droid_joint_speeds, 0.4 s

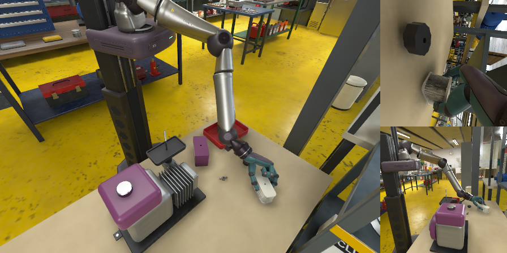R joints -16 113 -43 60 -159 40 154, 686 -150 40, 48 -66 -57, 81 59 0, 39, tips 15 15 124, 24 69 125, 6 69 125, -10 40 60, -21 39 54. Torso joints 888. Base. Camera 589 -616 674, -32 67 -67, 90 44 1

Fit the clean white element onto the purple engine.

[-0.16, -0.38, 0.07, 0.62, -0.10, 0.11, 0.11, 0.75, 0.000, 0.000, 0.000, 0.000, 0.000, 0.000, 0.000, 0.000, 0.000, 0.000, 0.002, -0.004, -0.001, 0.002, -0.003, 0.000, 0.000, 0.000, 0.000]
